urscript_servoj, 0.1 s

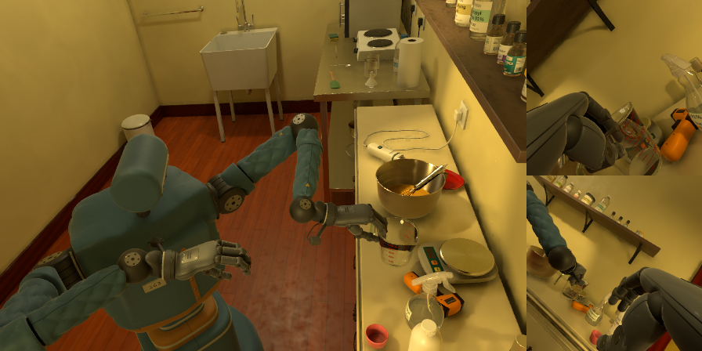R joints 128 29 -85 127 -131 38 -107, 450 108 230, 25 58 -78, 38 68 63, 45, tips 17 16 123, 26 77 124, 6 78 124, -15 78 121. L joints 6 116 7 136 34 -92 112, 527 499 132, 37 46 -80, -50 -63 -59, 0, tips 17 -38 123, 24 -55 124, 6 -55 124, -13 -42 57. Torso joints 166. Camera 1016 -96 885, -72 40 -57, 56 82 -13
servoj([2.2339, 0.5058, -1.4832, 2.2207, -2.2874, 0.6663, -1.8624]) # right
rq_move(135) # right
set_thumb([0.017, 0.016, 0.123]) # right
set_index([0.026, 0.077, 0.124]) # right
set_middle([0.006, 0.078, 0.124]) # right
set_ring([-0.015, 0.078, 0.121]) # right
servoj([0.1077, 2.0186, 0.1268, 2.3729, 0.6009, -1.6052, 1.9541]) # left
rq_move(254) # left
set_thumb([0.017, -0.038, 0.123]) # left
set_index([0.024, -0.055, 0.124]) # left
set_middle([0.006, -0.055, 0.124]) # left
set_ring([-0.013, -0.042, 0.057]) # left
set_torso([0.166])

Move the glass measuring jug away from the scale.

servoj([2.2332, 0.5058, -1.4829, 2.2213, -2.2885, 0.6669, -1.8618]) # right
rq_move(134) # right
set_middle([0.006, 0.079, 0.124]) # right
servoj([0.0179, 2.0456, 0.1523, 2.4238, 0.5814, -1.6566, 2.0476]) # left
rq_move(255) # left
set_thumb([0.021, -0.060, 0.113]) # left
set_index([0.023, -0.046, 0.120]) # left
set_middle([0.006, -0.045, 0.119]) # left
